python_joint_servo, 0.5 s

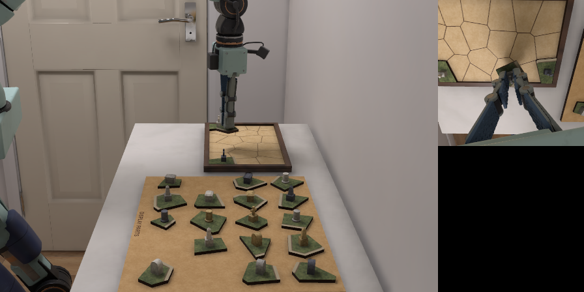R joints -13 44 -6 83 5 54 -1, 593 91 94, -1 0 -100, 12 -99 0, 11. Torso joints 367. Base. Camera 331 -1270 553, 16 92 -36, 99 -17 1
arm.servo_j([-0.223, 0.767, -0.099, 1.453, 0.091, 0.937, -0.020])
arm.gripper.move(0.011)
torso.move(0.367)
base.move(0.000, 0.000, 0.000)

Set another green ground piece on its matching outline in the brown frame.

arm.servo_j([-0.276, 0.976, 0.105, 1.058, -0.090, 1.114, -0.606])
arm.gripper.move(0.009)
